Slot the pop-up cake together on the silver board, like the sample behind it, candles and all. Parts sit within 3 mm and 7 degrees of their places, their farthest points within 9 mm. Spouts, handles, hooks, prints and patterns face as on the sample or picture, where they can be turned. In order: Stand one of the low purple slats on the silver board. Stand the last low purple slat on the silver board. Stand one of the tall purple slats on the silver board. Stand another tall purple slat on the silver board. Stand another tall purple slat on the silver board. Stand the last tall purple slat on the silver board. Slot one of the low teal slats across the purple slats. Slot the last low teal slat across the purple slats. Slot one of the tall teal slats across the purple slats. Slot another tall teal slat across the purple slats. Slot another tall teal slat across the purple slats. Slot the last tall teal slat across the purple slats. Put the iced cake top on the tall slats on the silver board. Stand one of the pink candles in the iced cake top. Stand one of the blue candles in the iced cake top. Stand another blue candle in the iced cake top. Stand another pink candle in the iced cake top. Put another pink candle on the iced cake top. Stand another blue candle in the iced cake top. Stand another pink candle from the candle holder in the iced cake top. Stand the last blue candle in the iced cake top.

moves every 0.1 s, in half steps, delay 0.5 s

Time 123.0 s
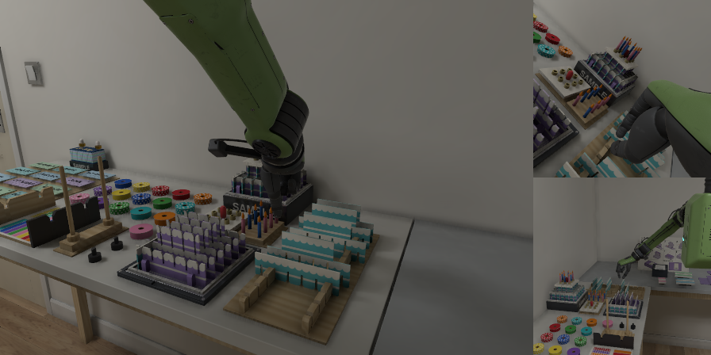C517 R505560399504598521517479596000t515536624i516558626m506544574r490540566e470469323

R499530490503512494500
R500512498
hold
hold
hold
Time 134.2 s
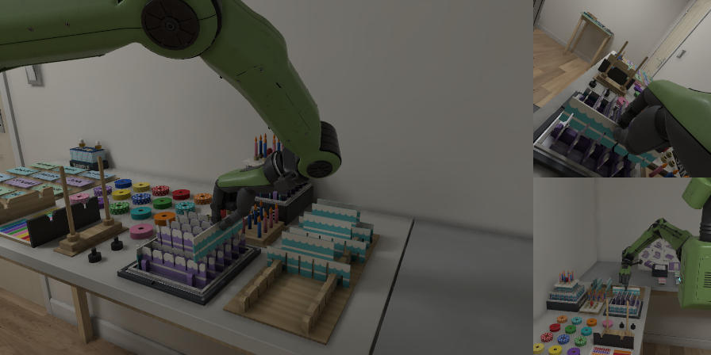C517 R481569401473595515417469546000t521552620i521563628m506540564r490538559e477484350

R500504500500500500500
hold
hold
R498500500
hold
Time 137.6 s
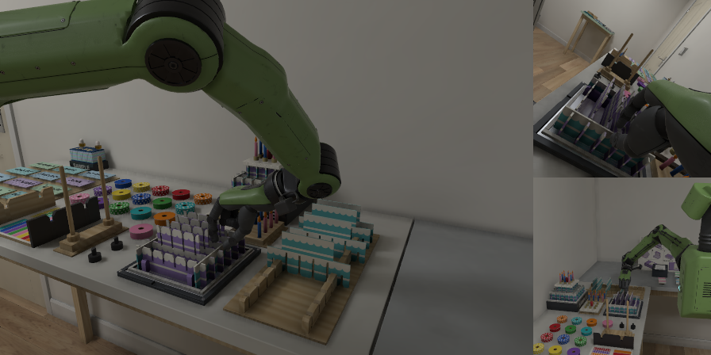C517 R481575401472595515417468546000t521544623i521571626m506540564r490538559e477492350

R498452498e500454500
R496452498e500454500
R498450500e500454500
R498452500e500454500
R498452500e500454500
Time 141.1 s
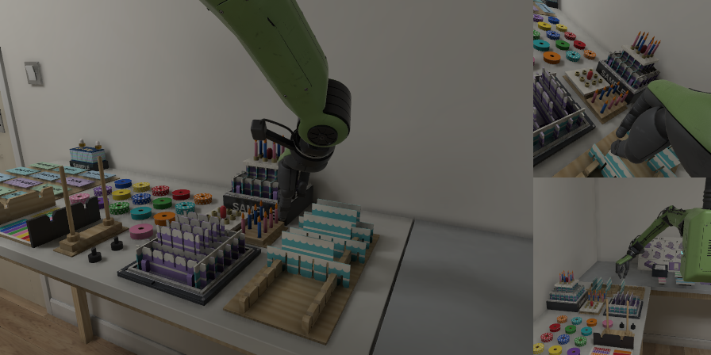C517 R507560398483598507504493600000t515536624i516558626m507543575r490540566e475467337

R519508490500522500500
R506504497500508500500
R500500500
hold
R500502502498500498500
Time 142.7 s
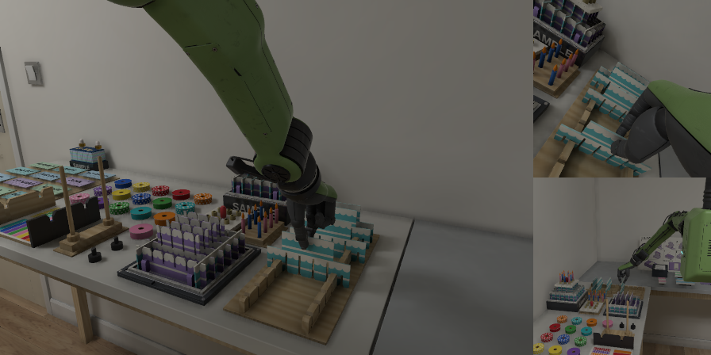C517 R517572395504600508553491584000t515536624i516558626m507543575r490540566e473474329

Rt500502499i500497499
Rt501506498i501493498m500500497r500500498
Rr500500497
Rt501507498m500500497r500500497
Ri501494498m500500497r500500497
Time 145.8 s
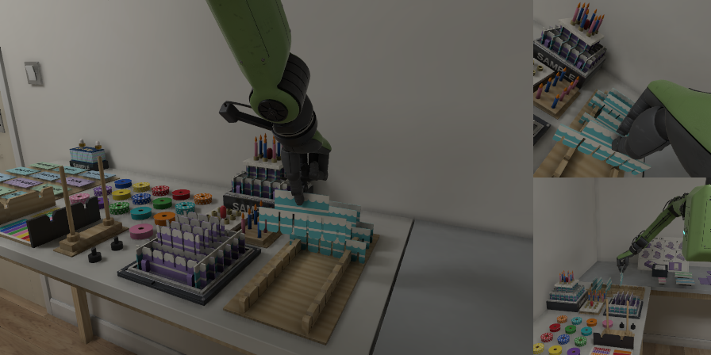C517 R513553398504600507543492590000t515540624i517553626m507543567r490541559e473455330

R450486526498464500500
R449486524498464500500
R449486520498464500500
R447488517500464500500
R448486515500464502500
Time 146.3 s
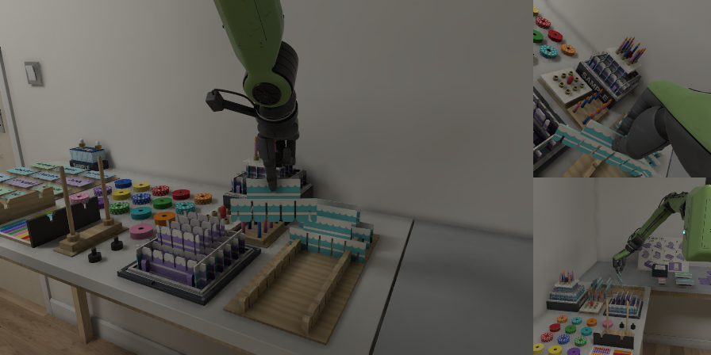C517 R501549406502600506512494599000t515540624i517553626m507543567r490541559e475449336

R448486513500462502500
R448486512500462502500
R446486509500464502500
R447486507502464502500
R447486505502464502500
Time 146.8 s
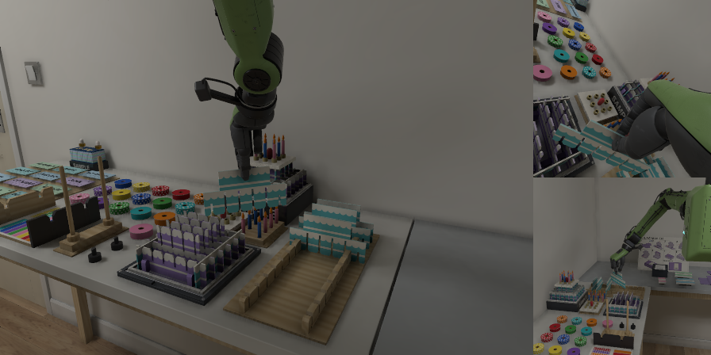C517 R487546412501600505479495598000t515540624i517553626m507543567r490541559e476444342

R447486503501464504500
R447486501501464504500
R448486499501464504500
R448484497503464506500
R450484496503466506500
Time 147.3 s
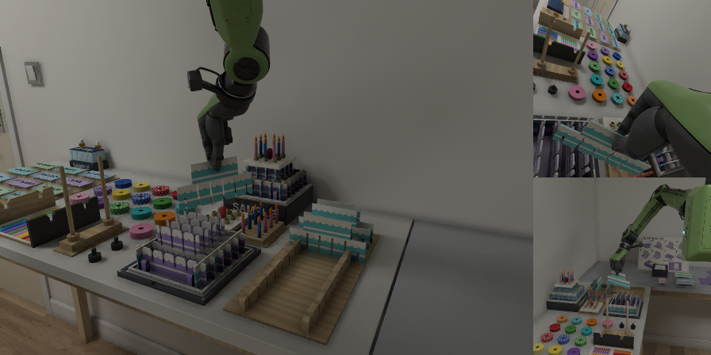C517 R474542414498600505448495585000t515540624i517553626m507543567r490541559e477440349

R456486494501470506500
R470492494501480504500
hold
hold
hold
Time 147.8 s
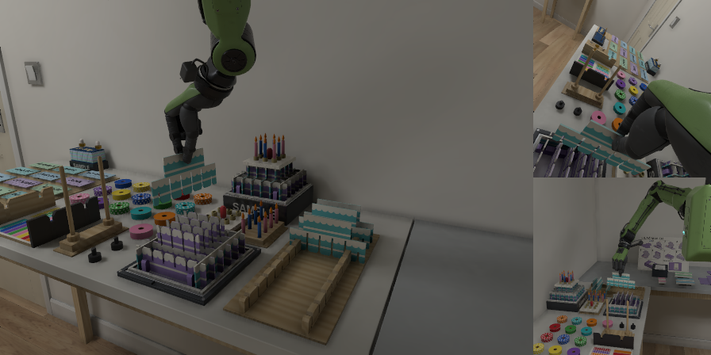C517 R460539414492600506424491564000t515540624i517553626m507543567r490541559e476435356

hold
hold
R500508502e500508502
R500524502e500524502
R500540500e500540502
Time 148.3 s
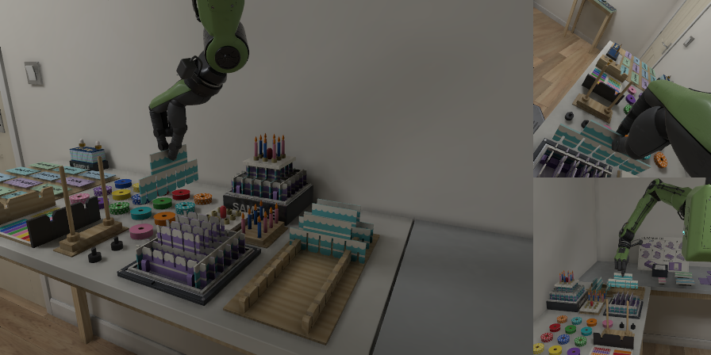C517 R455537413490599505417488555000t515540624i517553626m507543567r490541559e476433360

R500548500e500544502
R500548502e500546502
R500538502e500540502
R500520502e500522502
hold
hold
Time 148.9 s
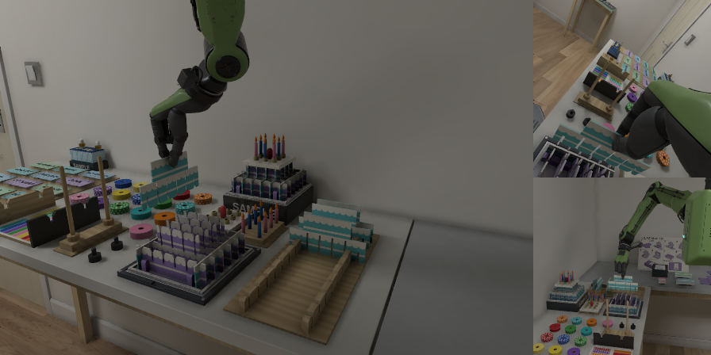C517 R455542413490599505417488555000t515540624i517553626m507543567r490541559e476438360

hold
hold
hold
hold
R498500500
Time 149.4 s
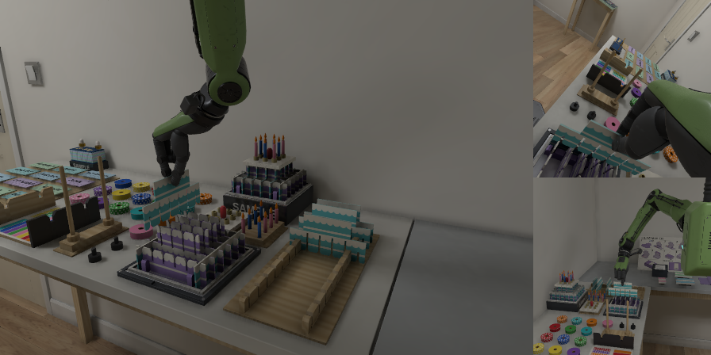C517 R455550413490599505417488555000t515540624i517553626m507543567r490541559e476446360

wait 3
R500504500
R500518500e500518502
R500536500e500534502
R500548500e500546502
R500552502e500548502
R500548502e500546502
R500536502e500538502
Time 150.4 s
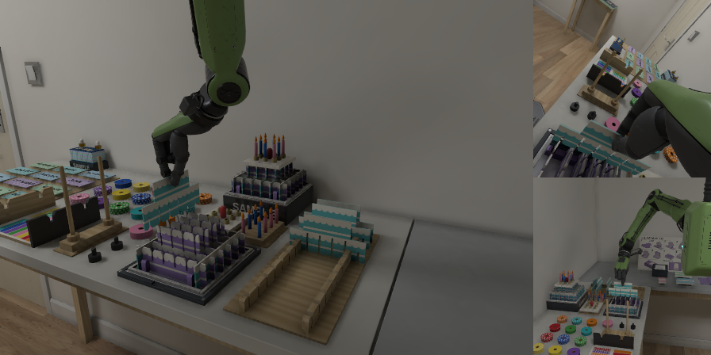C517 R455550413490599505417488555000t515540624i517553626m507543567r490541559e476446360

hold
R500504500
hold
hold
hold
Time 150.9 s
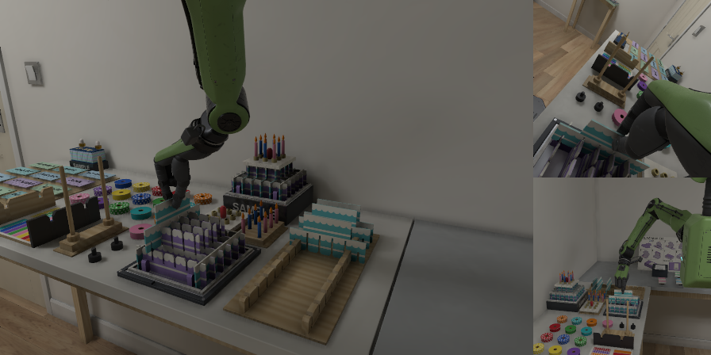C517 R455562413490599505417489555000t515540624i517553626m507543567r490541559e476457360

hold
hold
hold
hold
R500508500e500508502
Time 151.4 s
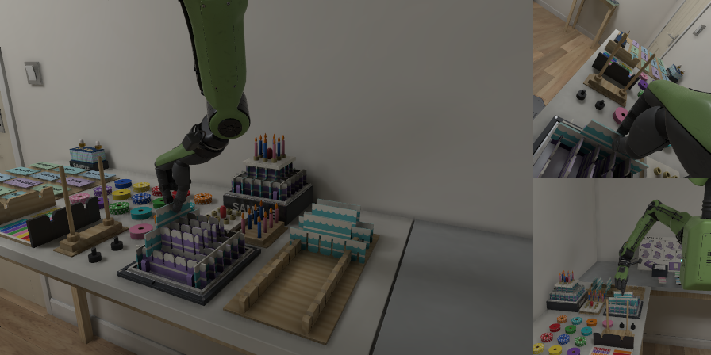C517 R455563413490599505417488555000t515540624i517553626m507543567r490541559e476459360

R500522500e500522502
R500536500e500536502
R500542500e500542500
R500536500e500534500
R500520500e500520500
hold
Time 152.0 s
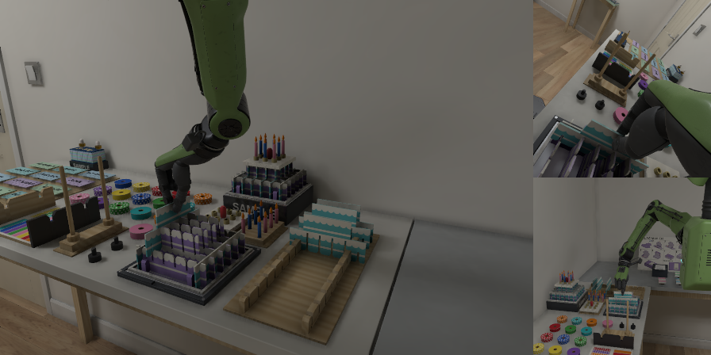C517 R455564413490599505417488555000t515540624i517553626m507543567r490541559e476460360

hold
R500500500
hold
hold
hold
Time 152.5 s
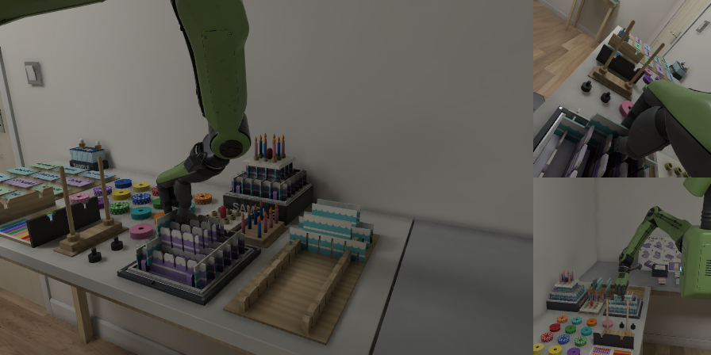C517 R455572413489599505417488555000t515540624i517553626m507543567r490541559e476468360

hold
hold
R500500500
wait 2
Rt501503499i500497499
Rt499500500i500499500
Rt500499500i500501500
Rt500497500i500503500
Rt500496500i500504500
Rt500497500i500503500
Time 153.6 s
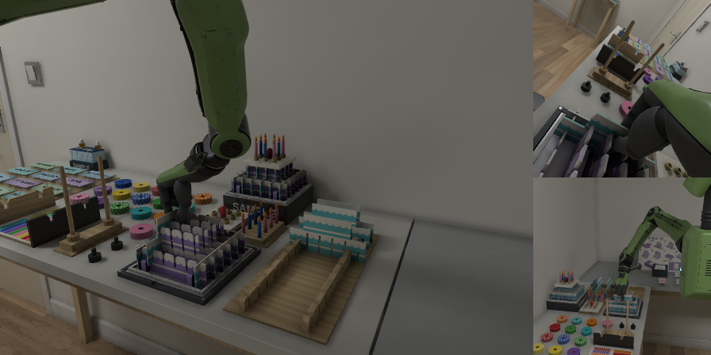C517 R455571413489599505417488555000t515540624i517553626m507543567r490541559e476468360

Rt500499500m500500502r500499503
Rm500500505r500499504
Ri499501500r500499505
Rm500500505
Rm500500502r500500502
Rm500500502
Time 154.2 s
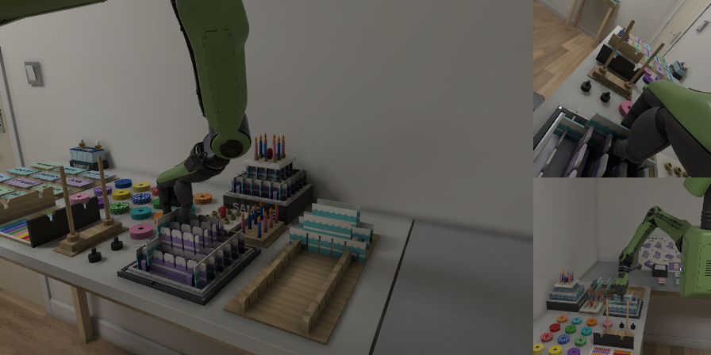C517 R455572413490599505417488555000t515536625i517557626m507543567r490541559e476468360

Rr500500501
R500494500
R500482500e500482500
R498466500e500466500
R498454500e500456500
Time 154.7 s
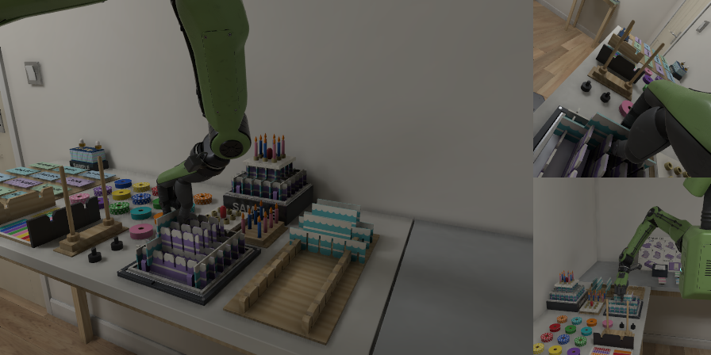C517 R455571413490599505417488555000t515536625i516558626m507543573r490540565e476468360

R498454500e500454500
R500464500e500466500
hold
hold
R500500500
hold
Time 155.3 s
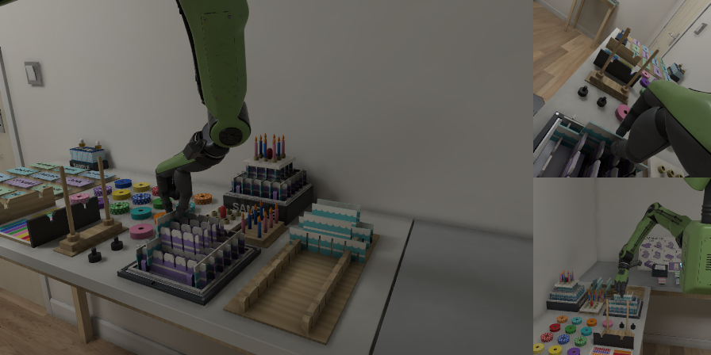C517 R455565414490599505417488555000t515536625i516558626m507543574r490540566e476462360

hold
R498494498499498504500t500504500i501495500
R499490496499496506500t500506500i501493500
R501492496499496504500i501493499
Rt500502500
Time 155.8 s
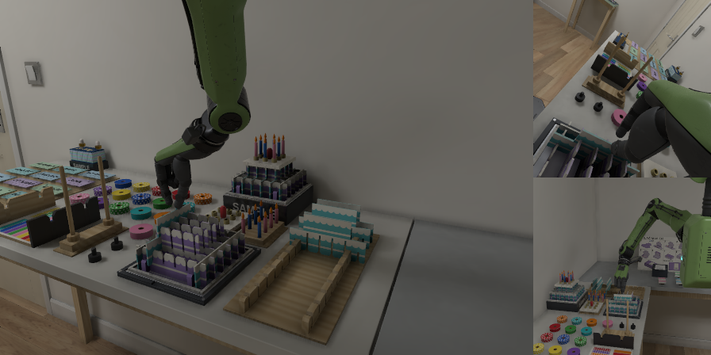C517 R455561413490599505417488555000t515536625i516558626m507543574r490540566e476457360

Rt501507498i501492498m500500499r500500499
Rt501506498i501494498m500500497r500500497
hold
R500502500m500500497r500500497
R498510500501502494500m500500497r500501498
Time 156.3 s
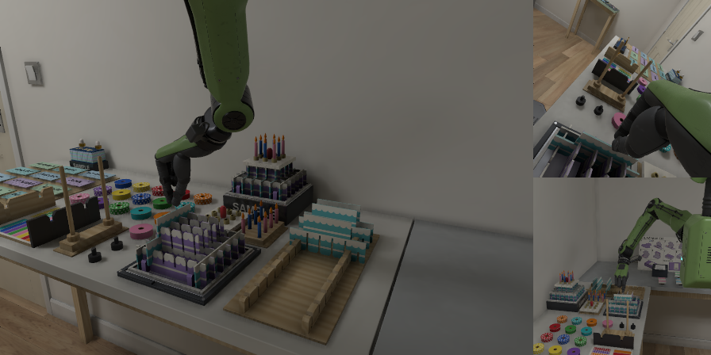C517 R455560413487599505416486553000t515540625i517552626m507543574r490540566e476457360

R498518500501502490500i501495498r500501498
R498514500t501504498
hold
Ri500496499
Rt500504499i501496499
Rt500504499
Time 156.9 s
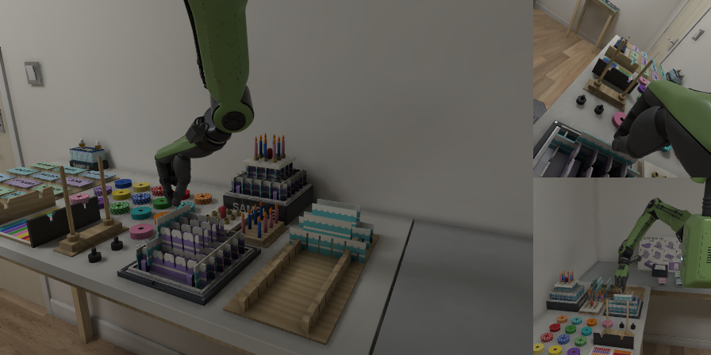C517 R455560413488599505416487553000t515540625i517551626m507543570r490540562e476457360

hold
R500502502
R500506502
R500506500500502500500
R500506500
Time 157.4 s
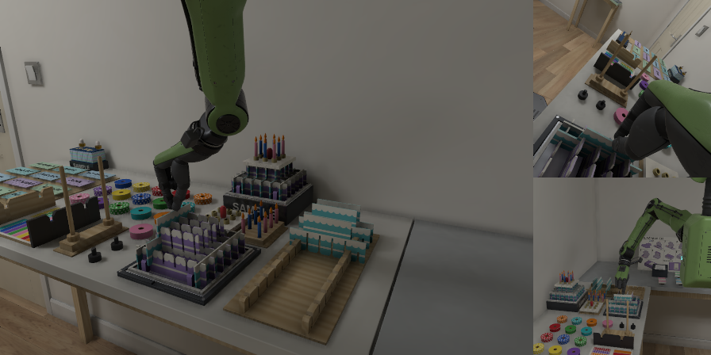C517 R455562413491599505416490554000t515540624i517551626m507543569r490541561e476457360

R498508500i500497499e500508498
R498510500e500510500
R500512500t500503499e500512500
R502512500t501506498i501494498e500510500
R502512500m500501499r500501499e500510500
R500510500m500501498e500508500
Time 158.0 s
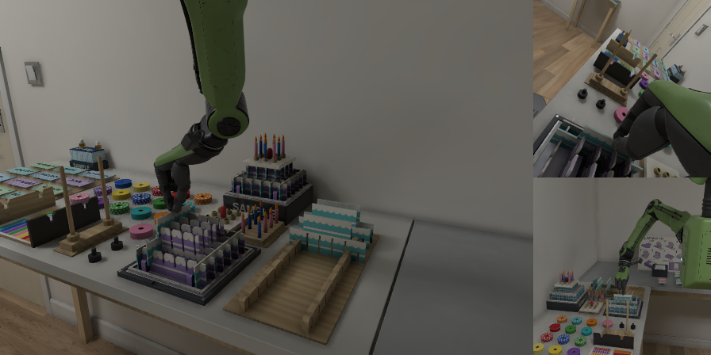C517 R455563413491599506417490554000t515540624i518551626m507543569r490541561e476458360

R500508500i501493497e500508500
R500508500t501507498r500500499e500506500
Ri500493497
Rt501508498i500493498
Rm500500499r500500499
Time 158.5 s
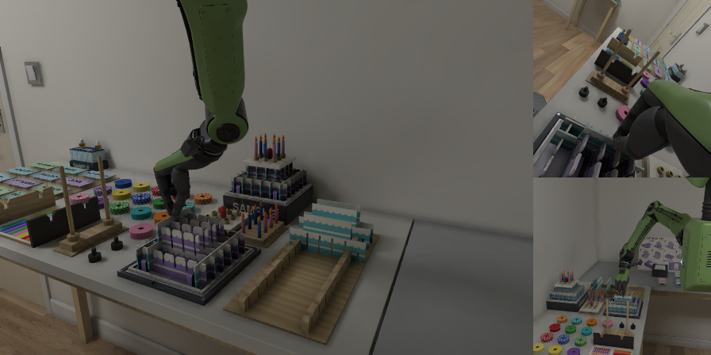C517 R455566413491599506417490554000t515541624i518550625m507544568r490541561e476461360

Rt502507498
R500502500
hold
hold
Rm500500501
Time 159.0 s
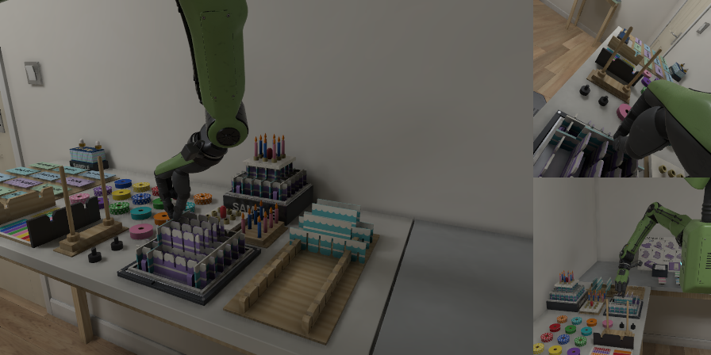C517 R455567413491599506417490554000t514541624i517550625m507544567r490542559e476462360

R510494503498504502500t502504499i501497499m500499504r500499504
R527482508495510507500t501500500i500501500m500500505r500499505
R543480512495520507500t501495500i499507500m500500506r500499505
R553488513494528501500r500500504
R559496514492534497500
R561498514493536495500t501499500m499500501
R563498514495536495500
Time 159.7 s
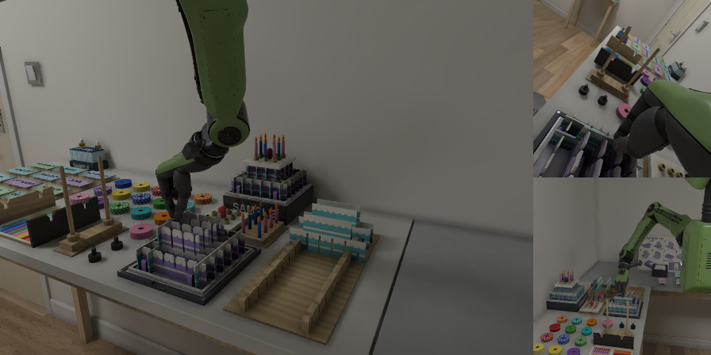C517 R456566413491599505418490556000t514541624i517551626m507544568r490541561e476462360

R561498510495536495500m500500501
R561498508496536498500
R561496508496536498500
R561494508498536498500
R562494506498536498500
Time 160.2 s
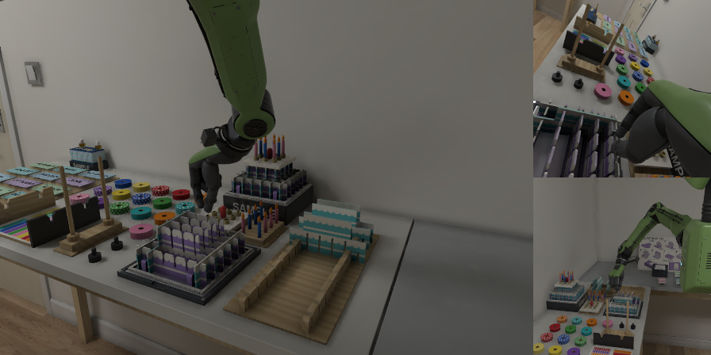C517 R471564416491600502436493577000t515536624i516558625m506544574r490541566e476463357

R562492504500536500500
R562492502500536500500
R561490500500536500500
R561488498502536500500
R561488498502538500500
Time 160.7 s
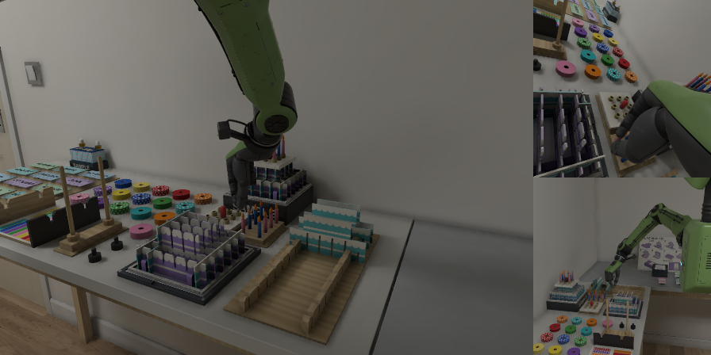C517 R487563418493600501464497593000t515536624i516558626m506544574r490541566e476464354

R561488496502538500500
R561486494504536501500
R560484491506536499500
R560484490506536501500
R560484488506536501500
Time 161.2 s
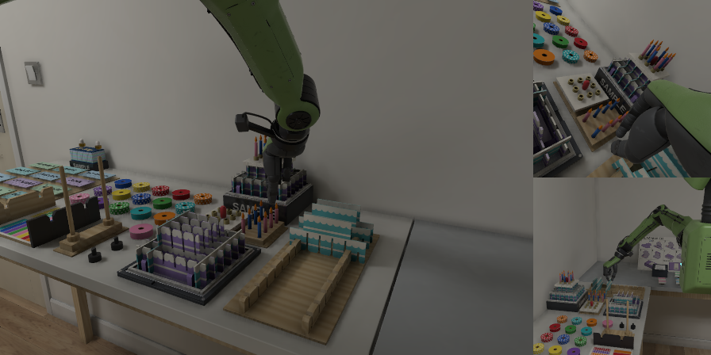C517 R503560419493600504496496600000t515536624i516558626m506544574r490541566e476466350

R558484487508534501500
R552484487508532501500
R538488489506522501500
R517494496502510500500
R504498501
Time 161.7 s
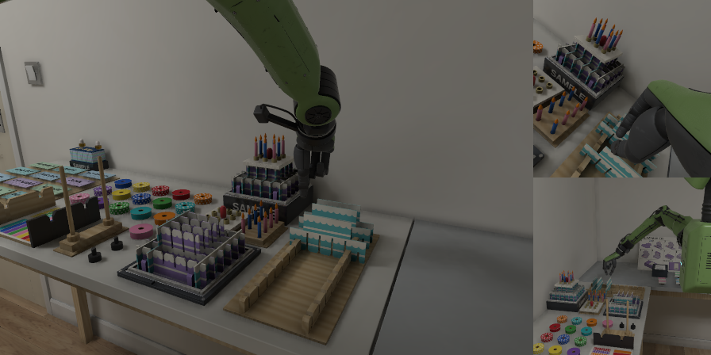C517 R519556417494599510529492595000t515536624i516558626m506544574r490541566e476467348

hold
hold
R498504500
R498518500e500518498
R500534500e500534498
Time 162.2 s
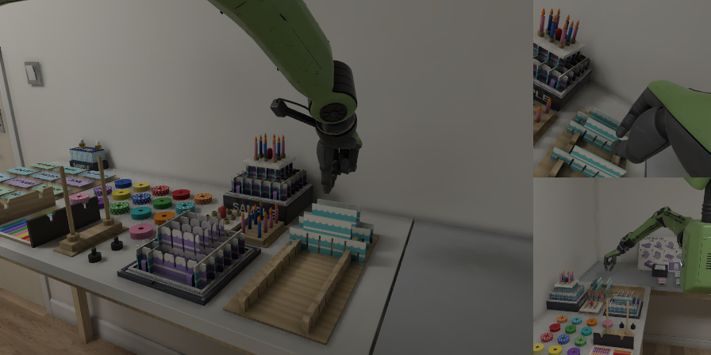C517 R529553414496599516547488587000t515536624i516558626m506544574r490541566e476468346

R502546502e500544500
R502548502e500546500
R500540502e500542500
R500524500e500528500
hold
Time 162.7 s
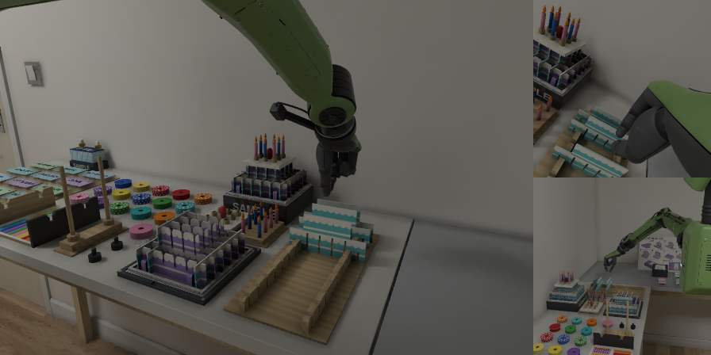C517 R528556414496599516547488587000t515536624i516558626m506544574r490541566e476470346

hold
hold
hold
hold
R498516502497506494500
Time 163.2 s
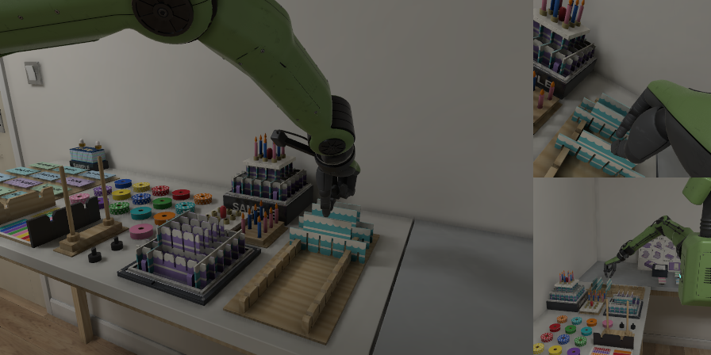C517 R529566415496599516547488587000t515536624i516558626m506544574r490541566e476480346

R496532501494512487500
R494534501492512487500
R496526501491510491500
R498514502495506495500
hold
hold
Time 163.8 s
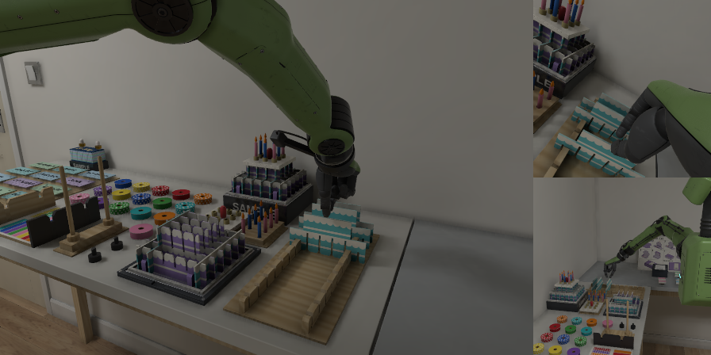C517 R529566415497599515548488587000t515536624i516558626m506544574r490541566e476480346

hold
R500500500
Rt500504500i500496500
Rt500505500i500495500
Ri501494500
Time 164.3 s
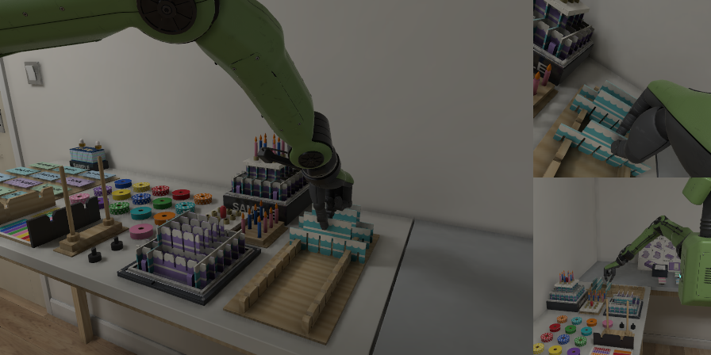C517 R528572415505599510554489584000t515536624i516558626m506544574r490541566e476480349

Rt500503500
Rt500504499i501495498m500500499r500500499
Rt501506497i501494497m500500497r500500497
Rt501508497i501493497
Ri501492498m500500497r500500497
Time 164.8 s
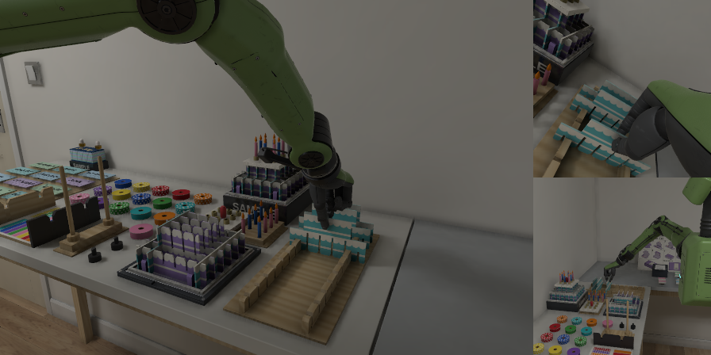C517 R528572415505599510554489584000t515539625i516555626m506544574r490541566e476480349

Rm500500497r500500497
Rm500500497
Rm500500497r500501498
hold
R500492500e500492500
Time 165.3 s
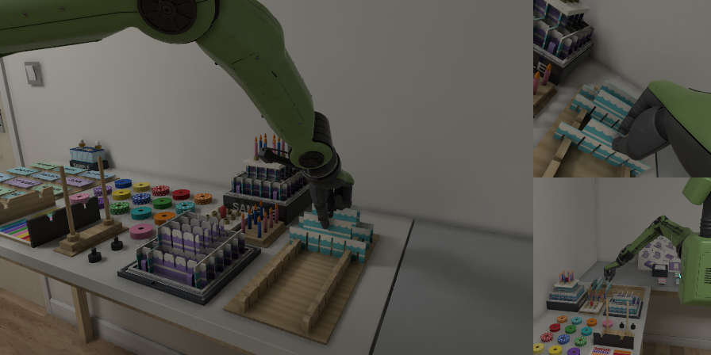C517 R528572415505599510554489584000t515540624i516554626m506544572r490541563e476480349

R500480500e500480500
R500464500e500466500
R498452500e500458498
R498442500e501454496
R498444500e500454498
R498448498e500454498
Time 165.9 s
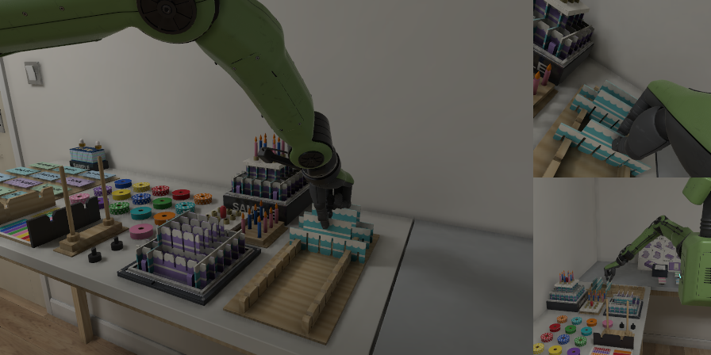C517 R528572415505599510554489584000t515540624i516553626m506544567r490542560e476480349

R496450498e500454500
R496450498e500454498
R496448499e500454500
R496450498e500454500
R496450498e500454500
